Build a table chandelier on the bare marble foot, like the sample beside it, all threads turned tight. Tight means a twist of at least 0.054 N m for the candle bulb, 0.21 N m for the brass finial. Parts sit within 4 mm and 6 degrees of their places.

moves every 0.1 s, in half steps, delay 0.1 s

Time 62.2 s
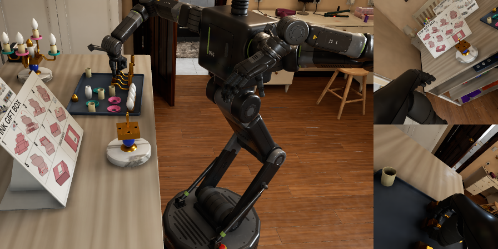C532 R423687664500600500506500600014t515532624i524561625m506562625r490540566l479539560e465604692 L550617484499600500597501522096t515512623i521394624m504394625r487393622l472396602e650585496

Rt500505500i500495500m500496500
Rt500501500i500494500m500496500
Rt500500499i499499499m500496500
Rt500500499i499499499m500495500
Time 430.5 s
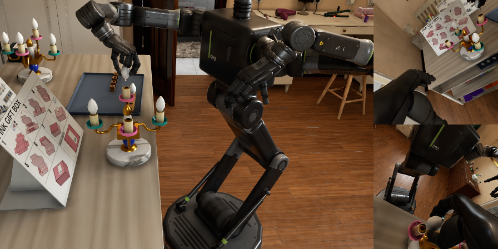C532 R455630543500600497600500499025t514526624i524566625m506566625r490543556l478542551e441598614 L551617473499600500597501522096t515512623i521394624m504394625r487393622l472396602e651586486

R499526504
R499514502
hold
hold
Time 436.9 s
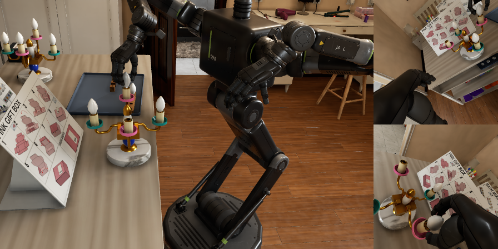C532 R455636543500600497448498415036t515521625i524572626m507572625r490539565l478540558e450570640 L551617473499600500597501522096t515512623i521394624m504394625r487393622l472396602e651586486

R496500501497420501500
R496500499499422502500l501499501e486550523
R494498498499422502500e477574513
R496500499499418502500e472590497
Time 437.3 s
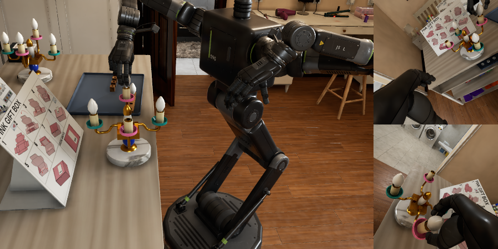C532 R455636543501600497499497400036t515521625i524572626m506572625r490540566l479539560e448580645 L552617473499600500597501522096t515512623i521394624m504394625r487393622l472396602e651586486

R496502501499414502500e472596484
R497502501499404504500
R497500501499394504500
R498498499499386504500
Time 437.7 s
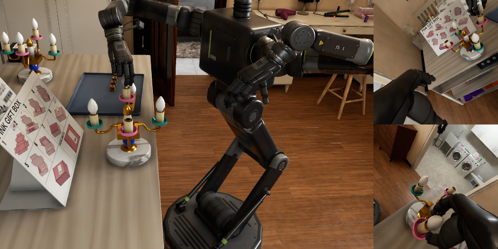C532 R455636543501600497559497419036t515521625i524572626m506572625r490540566l479539560e443595638 L551617473499600500597501522096t515512623i521394624m504394625r487393622l472396602e651586486

R499500497499382504500
R501500498499382504500e492512392
R500500500499388504500e501492395
R499498502499426502500
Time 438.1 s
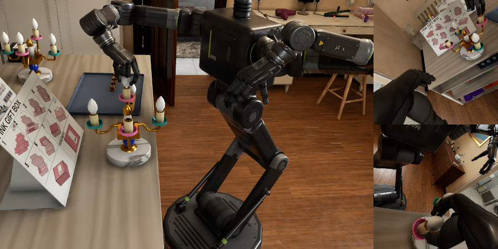C532 R455636543501600496599498485036t515521625i524572626m506572625r490540566l479539560e441598619 L551617473499600500597501522096t515512623i521394624m504394625r487393622l472396602e651586486

R497498501499468502500
hold
hold
hold
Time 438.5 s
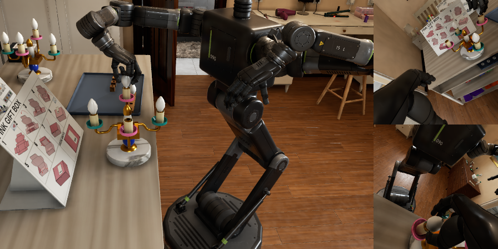C532 R455636543501600496600499499036t515521625i524572626m506572625r490540566l479539560e441597615 L551617473499600500597501522096t515512623i521394624m504394625r487393622l472396602e651586486

hold
R500500500t500504500i500496500m500497500
Rt500506500i500494500m500495500
Rt500506500m500495500
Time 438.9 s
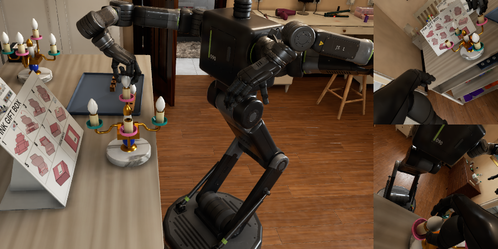C532 R455636542501600496600499499030t515524625i524568626m506570625r490540566l479539560e441597615 L551617473499600500597501522096t515512623i521394624m504394625r487393622l472396602e651586486

Rt500501500i500495500m500495500
Rt500505499i499498499m500499499
Rt500510497i499496498m500497498r500500498l500501498
Rt501515496i499494498m500496498r500500497l501500497
Rl501500497
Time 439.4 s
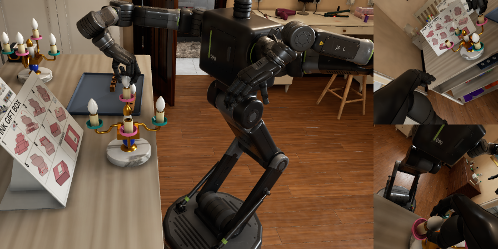C532 R455637542501600496600499499026t515527624i524567625m506568625r490540565l479539558e441597615 L551617473499600500597501522096t515512623i521394624m504394625r487393622l472396602e651586486

R499498502500506500500m500494498r500500497l501500497
R499498502501542498500i499493498r500500497e498498537
R497500503501582498500l500500498
R496500505501606496500r500500497l500500498e503492600
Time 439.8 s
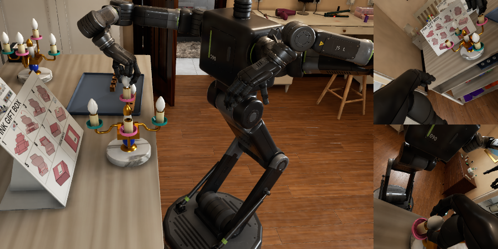C532 R455637542501600497596499473025t515527624i524567625m506567625r490540561l479539555e441597622 L551617473499600500597501522096t515512623i521394624m504394625r487393622l472396602e651586486

R499500504501610496500
R499498502501610496500r500501497l500501498e515476589
R500498500499608497500
R500498500499602497500e521458564
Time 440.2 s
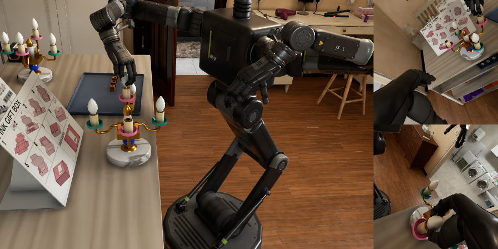C532 R455637543501600497551498414025t515527624i524566625m506567625r490541558l479540553e443593640 L551617473500600500597501522096t515512623i521394624m504394625r487393622l472396602e651586486

R499498502499592497500r500501498l500501499e521448545
R497498501499586496500
R497498501501584496500
R497498501501584496500t502512497r499501499l500501499e511454491
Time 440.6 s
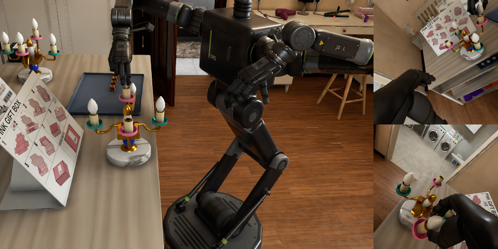C532 R455637543501600497493497400025t515527624i524567625m506567625r490541557l478541552e447584646 L551617473499600500597501522096t515512623i521394624m504394625r487393622l472396602e651586486

R500498500501586498500
R499498502501590498500e506452458
R497498501501594496500
R496500501501602496500
